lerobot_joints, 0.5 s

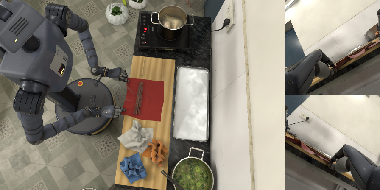R joints -19 25 -37 104 -112 -38 126, 424 -112 770, 83 16 -53, 53 3 84, 0, tips 15 38 125, 16 52 126, 7 43 70, -10 41 62, -21 40 56. L joints -3 32 -63 104 -93 -62 114, 417 90 770, 84 -11 -53, -54 0 -84, 0, tips 14 -38 125, 16 -52 126, 6 -44 71, -10 -40 63, -21 -39 57. Torso joints 680. Base. Camera 577 -389 2007, -4 30 -95, 99 14 1
{"right_j1.pos": -18.8, "right_j2.pos": 25.1, "right_j3.pos": -37.3, "right_j4.pos": 104.4, "right_j5.pos": -112.2, "right_j6.pos": -38.3, "right_j7.pos": 126.1, "right_grip.pos": 0, "right_thumb_x.pos": 14.5, "right_thumb_y.pos": 38.3, "right_thumb_z.pos": 125.3, "right_index_x.pos": 16.4, "right_index_y.pos": 52.1, "right_index_z.pos": 125.8, "right_middle_x.pos": 6.5, "right_middle_y.pos": 43.4, "right_middle_z.pos": 69.9, "right_ring_x.pos": -9.8, "right_ring_y.pos": 40.6, "right_ring_z.pos": 61.6, "right_little_x.pos": -20.8, "right_little_y.pos": 40.2, "right_little_z.pos": 55.5, "left_j1.pos": -2.8, "left_j2.pos": 32.2, "left_j3.pos": -63.0, "left_j4.pos": 103.8, "left_j5.pos": -92.9, "left_j6.pos": -61.5, "left_j7.pos": 114.5, "left_grip.pos": 0, "left_thumb_x.pos": 14.3, "left_thumb_y.pos": -37.5, "left_thumb_z.pos": 125.4, "left_index_x.pos": 16.5, "left_index_y.pos": -51.9, "left_index_z.pos": 125.7, "left_middle_x.pos": 6.4, "left_middle_y.pos": -44.0, "left_middle_z.pos": 71.0, "left_ring_x.pos": -9.8, "left_ring_y.pos": -40.4, "left_ring_z.pos": 63.1, "left_little_x.pos": -20.6, "left_little_y.pos": -39.3, "left_little_z.pos": 56.9, "t1.pos": 680.5, "forward.pos": 0.0, "left.pos": 0.0, "turn_left.pos": 0.0}

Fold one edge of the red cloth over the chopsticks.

{"right_j1.pos": -22.1, "right_j2.pos": 22.4, "right_j3.pos": -30.9, "right_j4.pos": 110.5, "right_j5.pos": -102.3, "right_j6.pos": -28.9, "right_j7.pos": 114.6, "right_grip.pos": 0, "right_thumb_x.pos": 15.6, "right_thumb_y.pos": 53.3, "right_thumb_z.pos": 120.2, "right_index_x.pos": 18.3, "right_index_y.pos": 39.0, "right_index_z.pos": 121.0, "right_middle_x.pos": 6.5, "right_middle_y.pos": 43.5, "right_middle_z.pos": 64.0, "right_ring_x.pos": -9.8, "right_ring_y.pos": 41.5, "right_ring_z.pos": 57.3, "right_little_x.pos": -21.1, "right_little_y.pos": 40.9, "right_little_z.pos": 52.5, "left_j1.pos": -3.4, "left_j2.pos": 34.1, "left_j3.pos": -60.4, "left_j4.pos": 110.4, "left_j5.pos": -83.7, "left_j6.pos": -58.2, "left_j7.pos": 106.6, "left_grip.pos": 0, "left_thumb_x.pos": 16.3, "left_thumb_y.pos": -53.3, "left_thumb_z.pos": 120.0, "left_index_x.pos": 18.6, "left_index_y.pos": -38.9, "left_index_z.pos": 120.7, "left_middle_x.pos": 6.4, "left_middle_y.pos": -44.0, "left_middle_z.pos": 65.9, "left_ring_x.pos": -9.7, "left_ring_y.pos": -40.2, "left_ring_z.pos": 58.1, "left_little_x.pos": -20.5, "left_little_y.pos": -39.4, "left_little_z.pos": 53.1, "t1.pos": 680.9, "forward.pos": -0.1, "left.pos": 0.0, "turn_left.pos": 0.0}
